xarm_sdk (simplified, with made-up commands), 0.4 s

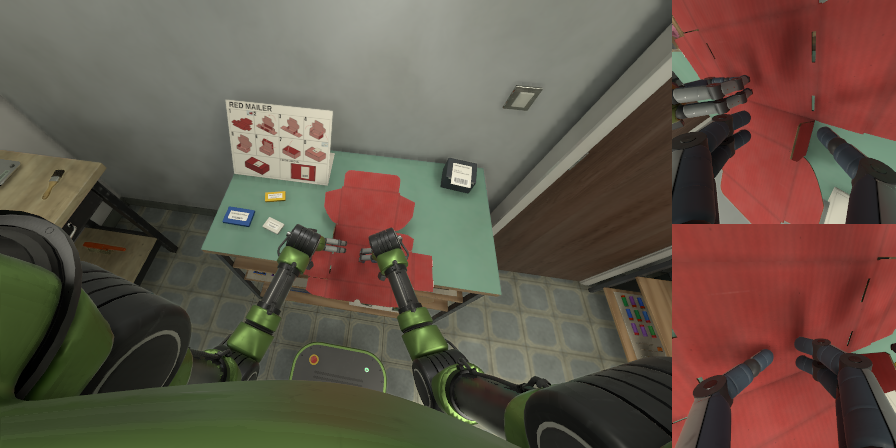R 479 -43 27, 17 40 -90, -9 92 39, 23, tips 0 -20 145, 12 20 147, -12 20 147. L 484 91 84, 36 -53 -77, 22 85 -48, 73, tips 0 46 146, 12 -44 147, -12 -44 147. Base. Camera 94 13 935, 49 8 -87, 17 -99 0
right.set_servo_cartesian([478.6, -43.3, 27.1, 156.7, 10.9, -179.4])
right.set_gripper_position(156)
right.move_thumb(0.0, -20.4, 145.0)
right.move_index(11.5, 19.8, 146.7)
right.move_middle(-11.5, 19.8, 146.7)
left.set_servo_cartesian([484.3, 91.1, 83.8, -147.7, 25.0, -179.8])
left.set_gripper_position(491)
left.move_thumb(0.0, 45.7, 145.8)
left.move_index(11.5, -44.3, 146.9)
left.move_middle(-11.5, -44.3, 146.9)
base.move(0.0, 0.0, 0.0)

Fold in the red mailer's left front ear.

right.set_servo_cartesian([476.0, -45.5, 15.4, 156.7, 10.5, -179.3])
right.set_gripper_position(364)
right.move_thumb(0.0, -50.7, 148.3)
right.move_index(11.5, 20.2, 146.9)
right.move_middle(-11.5, 20.2, 146.9)
left.set_servo_cartesian([391.8, 143.8, 78.9, -147.0, 25.2, -175.2])
left.set_gripper_position(585)
left.move_thumb(0.0, 52.8, 145.9)
left.move_index(11.5, -51.3, 146.6)
left.move_middle(-11.5, -51.3, 146.7)
